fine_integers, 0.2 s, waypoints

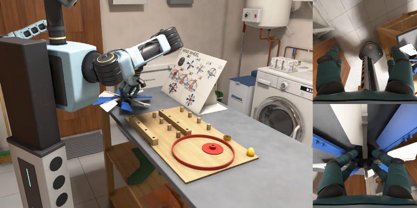R 447 -10 62, -2 36 -93, -99 14 8, 30, tips 19 -23 131, 19 23 131, -19 23 131, -19 -31 132. L 350 402 216, 0 0 -100, 57 -82 0, 112, tips 19 66 131, 19 -66 131, -19 -66 131, -19 66 131. Base. Camera -609 -863 553, 78 50 -37, 54 -84 0
44657,-950,6207,-18734,21980,4288,3020,1862,-2305,13120,1857,2335,13126,-1857,2262,13083,-1857,-3150,13207,34952,40217,21559,-29959,-9409,27,11170,1857,6608,13105,1857,-6607,13105,-1857,-6607,13105,-1857,6610,13103,0,0,0

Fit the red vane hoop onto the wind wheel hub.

44436,-1665,9900,-18794,22120,4171,3083,1881,-2350,13109,1857,2325,13140,-1857,2217,13122,-1857,-2438,13145,34910,40188,21585,-30046,-9262,-24,11170,1857,6611,13104,1857,-6607,13105,-1857,-6607,13104,-1857,6614,13101,1,11,5
